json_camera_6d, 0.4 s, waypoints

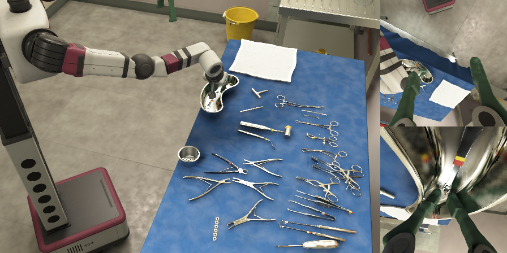R 117 -156 1542, 21 32 92, -89 -32 31, 13. L -86 -421 1400, -1 71 71, -44 -63 63, 100. Camera 997, 1 -71 -71
{"right": {"position": [0.117, -0.156, 1.542], "rotation": [-0.397, 0.892, -0.218, -0.894, -0.321, 0.314], "gripper": 0.013}, "left": {"position": [-0.086, -0.421, 1.400], "rotation": [-0.896, 0.309, -0.318, -0.444, -0.635, 0.633], "gripper": 0.100}}

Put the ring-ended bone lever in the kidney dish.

{"right": {"position": [0.117, -0.161, 1.537], "rotation": [-0.398, 0.893, -0.211, -0.893, -0.324, 0.312], "gripper": 0.013}, "left": {"position": [-0.086, -0.421, 1.400], "rotation": [-0.896, 0.309, -0.319, -0.444, -0.635, 0.633], "gripper": 0.100}}
